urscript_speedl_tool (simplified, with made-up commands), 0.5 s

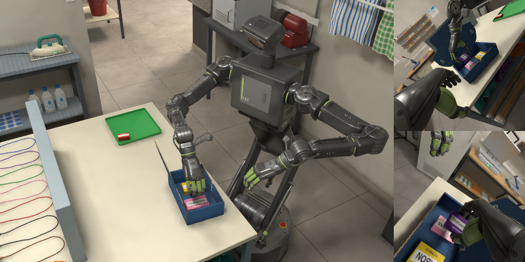R -2 1075 1064, 0 100 1, 36 1 -93, 45, tips 15 19 125, 21 79 125, 4 79 125, -13 77 121, -28 76 109. L 234 1021 1026, -17 99 0, 98 17 5, 66, tips 15 -6 124, 21 -88 126, 4 -87 125, -13 -88 122, -27 -89 109. Base. Camera 1180, 0 60 80, 100 0 0

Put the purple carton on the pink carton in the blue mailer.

right: speedl(in_tool([-0.001, 0.001, 0.121, 0.00, 0.00, 0.00]), a=5)
right: rq_move(174)
right: set_thumb([0.002, 0.000, -0.001])
right: set_index([0.000, 0.000, 0.000])
right: set_middle([0.000, 0.000, 0.000])
right: set_ring([0.000, 0.000, 0.000])
right: set_little([0.000, 0.000, 0.000])
left: speedl(in_tool([0.000, 0.000, 0.000, 0.00, 0.00, 0.00]), a=5)
left: rq_move(79)
left: set_thumb([0.000, 0.000, 0.000])
left: set_index([0.000, 0.000, 0.000])
left: set_middle([0.000, 0.000, 0.000])
left: set_ring([0.000, 0.000, 0.000])
left: set_little([0.000, 0.000, 0.000])
set_base([0.000, 0.000, 0.000])
